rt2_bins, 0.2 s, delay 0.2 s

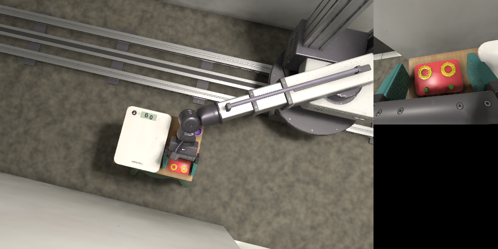R 485 -511 444, 83 -1 -56, -1 -100 0, 94. Base. Camera 524 -472 1665, -16 -4 -99, -22 97 0

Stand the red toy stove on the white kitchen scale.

0 128 128 128 128 128 128 60 128 128 128
